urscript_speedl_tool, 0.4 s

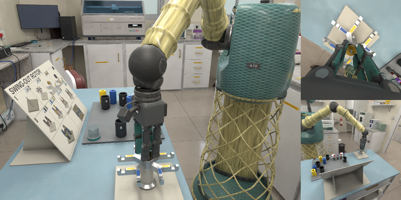R -7 343 508, 0 100 1, -46 -1 89, 25. Camera 475, 0 37 93, 100 -1 0

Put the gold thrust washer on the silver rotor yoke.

speedl(in_tool([0.002, 0.000, 0.012, 0.00, 0.00, 0.00]), a=5)
rq_move(254)
